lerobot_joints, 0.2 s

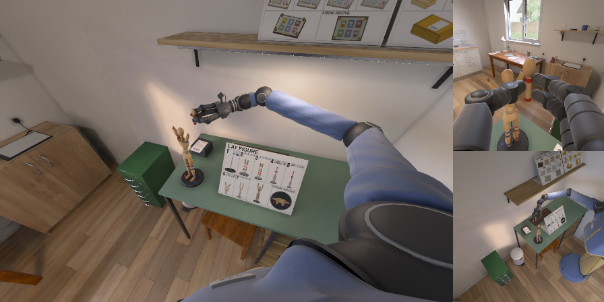R joints 58 58 -56 103 -35 39 153, 787 -145 385, 7 98 -17, 100 -7 -2, 8, tips 0 -15 176, 15 14 178, -15 16 178. Torso joints 860. Base. Head -22 44. Camera 133 -40 780, 67 -27 -69, -38 -93 0
{"j1.pos": 58.4, "j2.pos": 58.2, "j3.pos": -56.2, "j4.pos": 102.9, "j5.pos": -35.4, "j6.pos": 39.4, "j7.pos": 153.3, "grip.pos": 5, "thumb_x.pos": 0.0, "thumb_y.pos": -15.4, "thumb_z.pos": 175.9, "index_x.pos": 15.2, "index_y.pos": 14.2, "index_z.pos": 177.7, "middle_x.pos": -15.2, "middle_y.pos": 15.9, "middle_z.pos": 177.9, "t1.pos": 860.1, "forward.pos": 0.0, "left.pos": 0.0, "turn_left.pos": 0.0, "pan.pos": -22.2, "tilt.pos": 43.6}

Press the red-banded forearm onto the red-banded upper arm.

{"j1.pos": 62.9, "j2.pos": 53.3, "j3.pos": -58.5, "j4.pos": 101.4, "j5.pos": -38.7, "j6.pos": 41.5, "j7.pos": 153.2, "grip.pos": 0, "thumb_x.pos": 0.0, "thumb_y.pos": 0.3, "thumb_z.pos": 168.8, "index_x.pos": 15.2, "index_y.pos": 2.6, "index_z.pos": 172.5, "middle_x.pos": -15.2, "middle_y.pos": 2.6, "middle_z.pos": 172.3, "t1.pos": 859.9, "forward.pos": 0.0, "left.pos": 0.0, "turn_left.pos": 0.0, "pan.pos": -22.2, "tilt.pos": 43.5}
